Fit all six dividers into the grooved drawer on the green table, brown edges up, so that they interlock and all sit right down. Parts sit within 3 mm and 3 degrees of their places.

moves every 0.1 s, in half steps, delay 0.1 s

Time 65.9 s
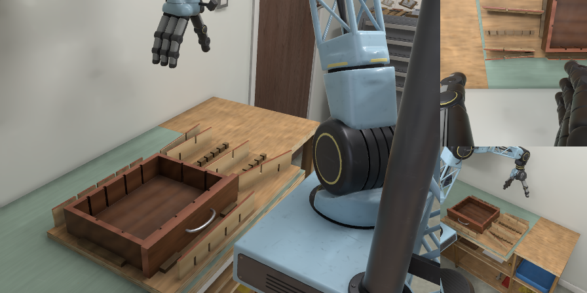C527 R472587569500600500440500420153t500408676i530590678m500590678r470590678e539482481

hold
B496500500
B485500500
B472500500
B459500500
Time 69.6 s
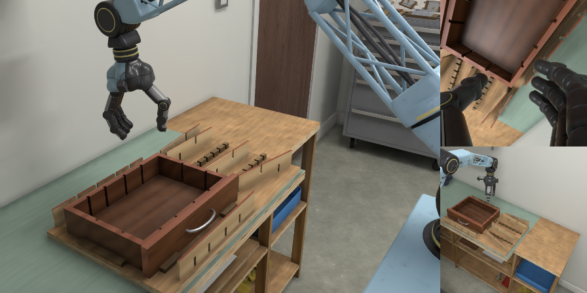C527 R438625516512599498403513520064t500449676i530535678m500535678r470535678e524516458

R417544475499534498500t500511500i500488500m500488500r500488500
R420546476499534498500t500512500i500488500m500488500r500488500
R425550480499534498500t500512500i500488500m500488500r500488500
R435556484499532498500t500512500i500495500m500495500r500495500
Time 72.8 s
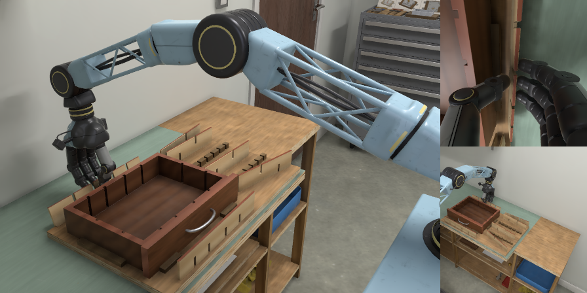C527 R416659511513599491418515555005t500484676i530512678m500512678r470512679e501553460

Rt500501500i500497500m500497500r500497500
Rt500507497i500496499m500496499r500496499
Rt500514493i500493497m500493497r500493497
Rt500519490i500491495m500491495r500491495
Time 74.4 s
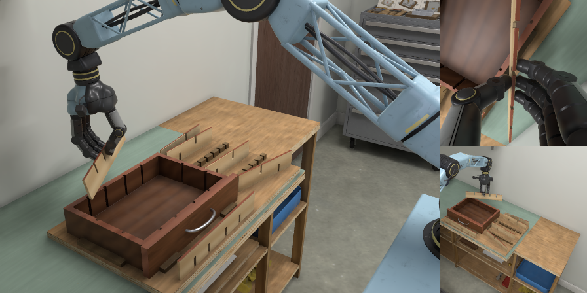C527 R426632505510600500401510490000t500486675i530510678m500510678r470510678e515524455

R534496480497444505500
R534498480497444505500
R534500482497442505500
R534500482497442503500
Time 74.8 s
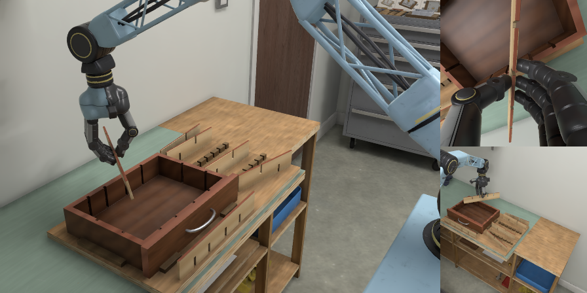C527 R433632501505600502414506449000t500486675i530510678m500510678r470510678e524515456

R534498482497444503500
R534498482495444504500
R534498480494444502500
R532498482494444502500
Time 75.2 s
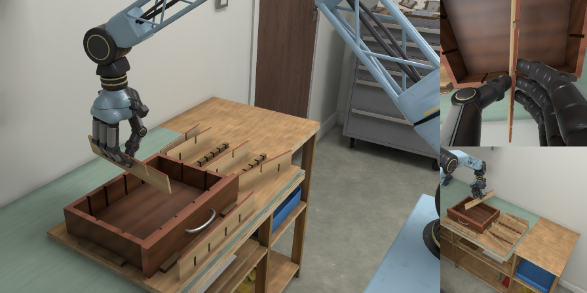C527 R440632496503600501444502417000t500486675i530510678m500510678r470510678e533509458

R534498480494444502500
R534498482494444502500
R535498483494444500500
R532500482494444500500
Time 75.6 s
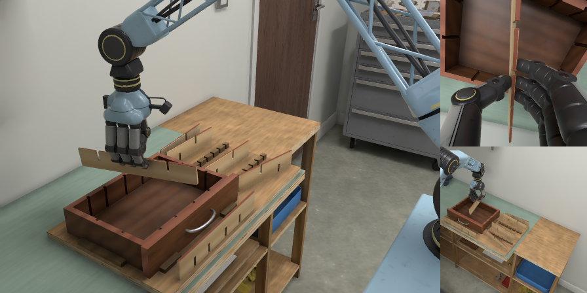C527 R447632493502600498478499402000t500486675i530510678m500510678r470510678e541505461

R532500482494444500500
R534500482494444500500
R534500482495444497500e532498522
R532500482495444497500e527500521
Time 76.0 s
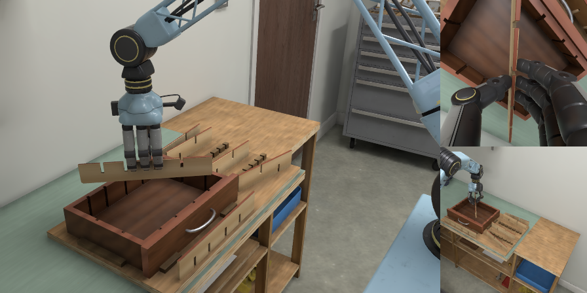C527 R454632488504600496521495402000t500486675i530510678m500510678r470510678e548504465

R532500482495444497500
R532500482495444497500
R532504480494442495500
R530510483494444495500
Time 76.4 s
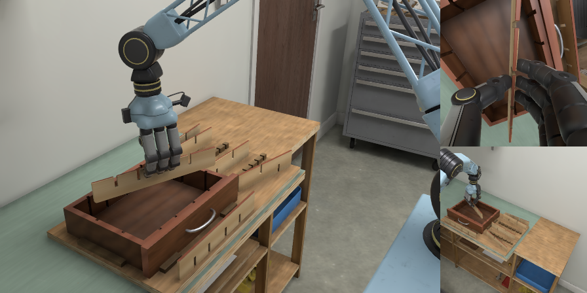C527 R462633484509599495565490424000t500486675i530510678m500510678r470510678e553503469

R526518484496450495500
R521524487499458496500
R514522490499470496500
R505510496
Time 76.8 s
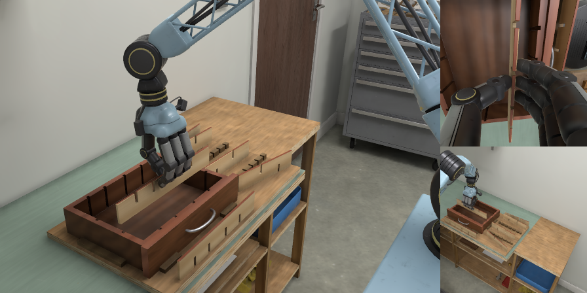C527 R466637481512599496582488444000t500486675i530510678m500510678r470510678e553505471

hold
hold
R500500500
R500500500501500502500
R501502498501500504500
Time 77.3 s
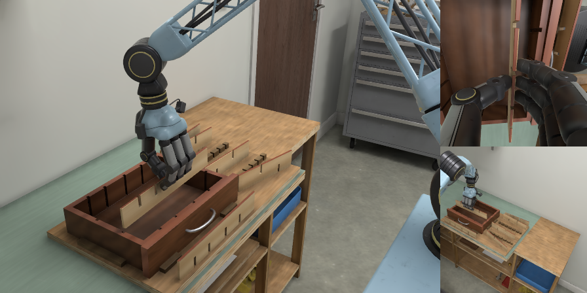C527 R466637481512599497583488445000t500486675i530510678m500510678r470510678e553505471

R501506496501502504500
R501512498
R498516499
R497518497
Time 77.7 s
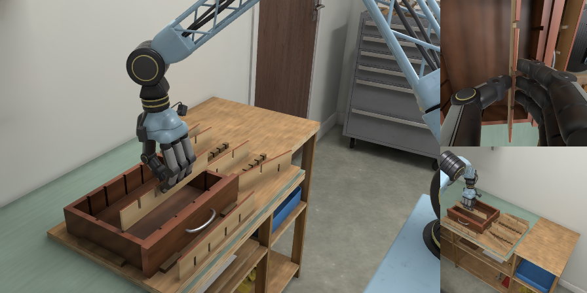C527 R466640481511599497582489444000t500486675i530510678m500510678r470510678e553505471

R499516496
R502516501497500503500
R501512504495498506500
hold
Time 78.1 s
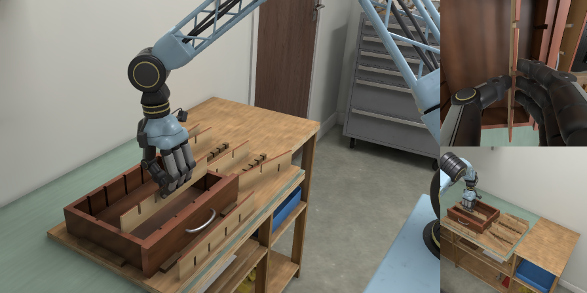C527 R466644481508600495583490445000t500486675i530510678m500510678r470510678e553507473

hold
hold
R502500499
R502508499
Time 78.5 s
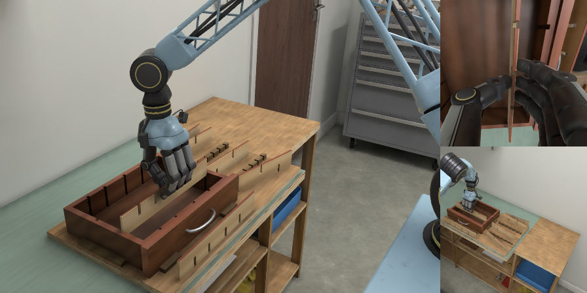C527 R466644481508600495583490445000t500486675i530510678m500510678r470510678e554507474

R501520502498500501500
R499532502
R501536502
R500536500
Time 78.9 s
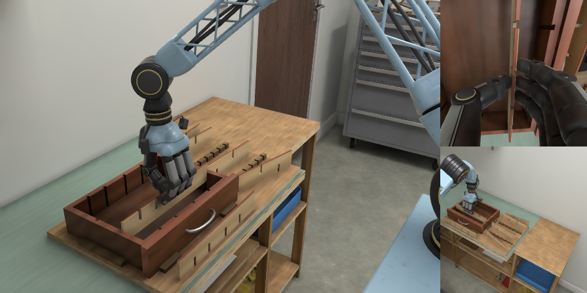C527 R466650481508599494583490445000t500486675i530510678m500510678r470510678e552510476

R500534500
R500530500
R500522500
R500514500
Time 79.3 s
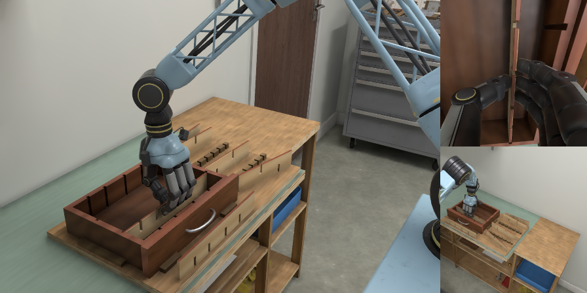C527 R466656481508599494583490445000t500486675i530510678m500510678r470510678e549514478

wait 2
Rt500509496i500495498m500495498r500495498
R502502499t500499500i500499500m500499500r500499500
Ri500501500m500501500r500501500
R500500500
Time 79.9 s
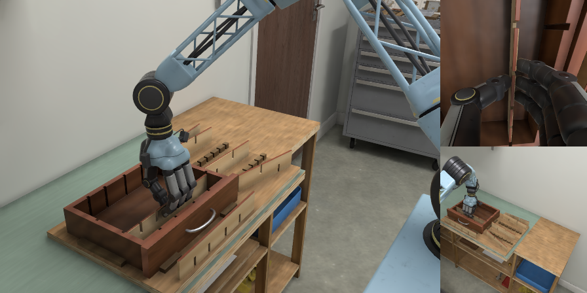C527 R466656481508599494583490445004t500484676i530511678m500511678r470511678e549513478

Rt500500499i500501500m500501500r500501500
R500492500t500499500i500501500m500501500r500501500
R500466500t500495500i500506500m500506500r500506500
R505440503500502500500t500493500i500507500m500507500r500507500
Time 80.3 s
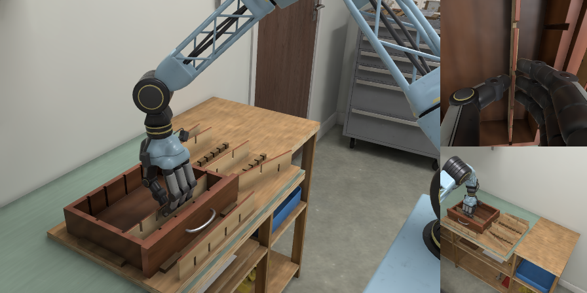C527 R466653481508599494583490445007t500483675i530513678m500513678r470513678e550512477

R527430521500504500500t500495500
R550440542499506498500t500498500
R570462559499508498500
R579486568498510499500
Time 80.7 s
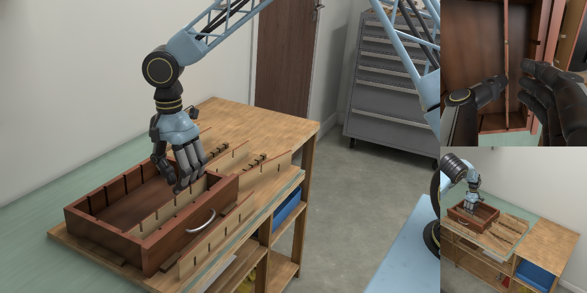C527 R475641489508600494580490441017t500479675i530519678m500519678r470519678e562504475

R584498571498510499500
R584500573499508498500
R584498571500508500500
R586500571500510500500
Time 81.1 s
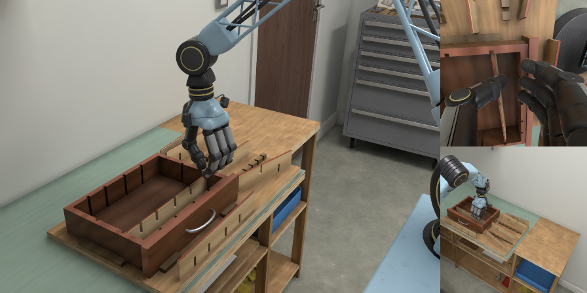C527 R496640507507599493576490435017t500479675i530519678m500519678r470519678e575502477

R586502572499510498500
R584500571499508498500
R584500571499508498500
R584500571499508498500
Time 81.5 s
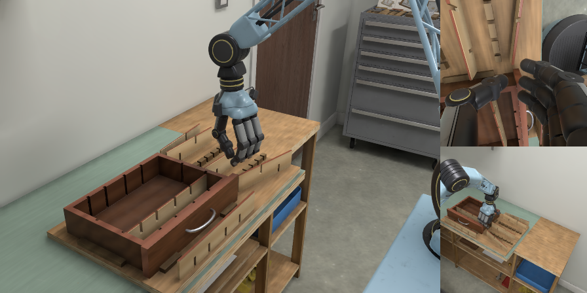C527 R512641520508599492572489431017t500479675i530519678m500519678r470519678e586501480

R579506568499508498500
R573514562501508498500
R555524546502506499500e539522526
R533528528500504500500e539528532
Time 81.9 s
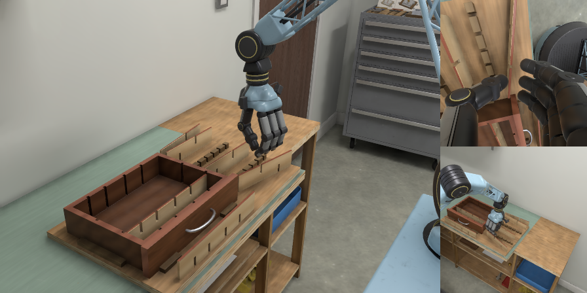C527 R528644534508599491567488427017t500479675i530519678m500519678r470519678e595504484

R517520514500504500500e521520521
Re506506505
hold
hold
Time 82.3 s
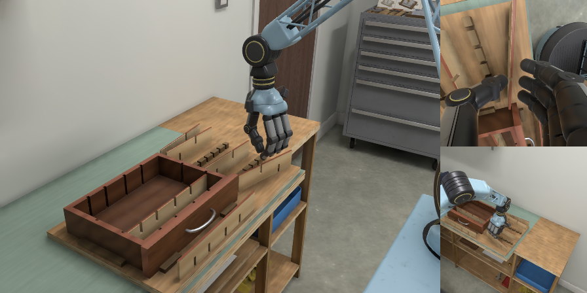C527 R529646535508599491567488426017t500479675i530519678m500519678r470519678e598507487

hold
hold
R502526499
R502554501
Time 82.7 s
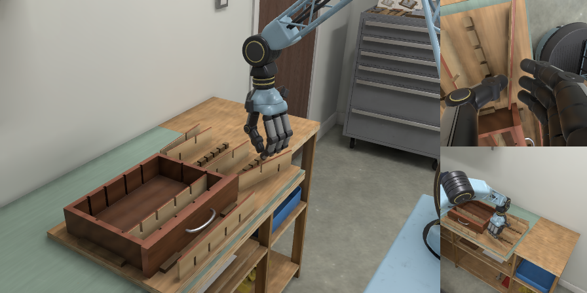C527 R530648535508599491566488426017t500479675i530519678m500519678r470519678e598508488

R498560501
R498546499
R499524498
R502508499
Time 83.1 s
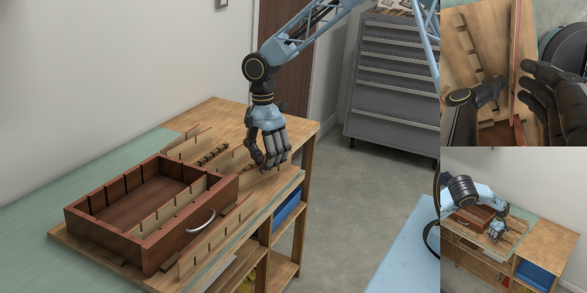C527 R530658535508599491566488426017t500479675i530519678m500519678r470519678e596513492

hold
hold
Ri500498500m500498500r500498500
Rt500504501i500494500m500494500r500494500
hold
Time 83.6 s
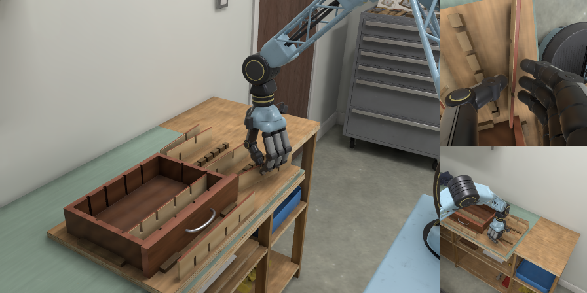C527 R530658535508599491567488426013t500480676i530516678m500516678r470516678e596513492

Rt500504501i500494500m500494500r500494500
Rt500506500i500494500m500494500r500494500
Rt500506500i500494500m500494500r500494500
Rt500506500i500495500m500495500r500495500
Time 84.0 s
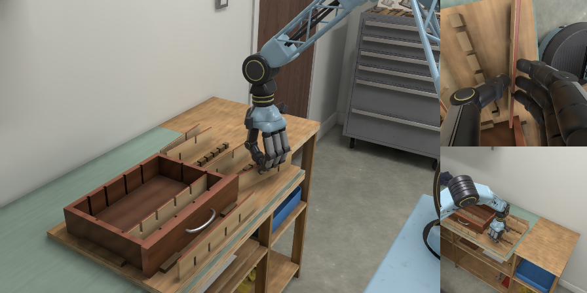C527 R530658535508599491567488426004t500484677i530510679m500510679r470511679e596513492

Rt500505498i500498499m500498499r500498499
Rt500512494i500495497m500495497r500494497
Rt500519490i500491495m500491495r500491495
R500494500t500519490i500490495m500490495r500490495
